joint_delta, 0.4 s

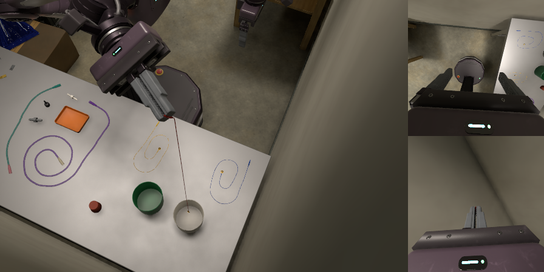R joints 18 136 9 78 -49 3 -25, 495 -614 760, 84 -52 -13, -51 -71 -49, 3. L joints 153 -12 -135 80 -34 70 -167, 474 -75 371, 0 0 -100, 0 -100 0, 110. Torso joints 698. Camera 647 -817 1208, -17 39 -91, 91 41 1

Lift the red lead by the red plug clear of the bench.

R500500500500500500500497
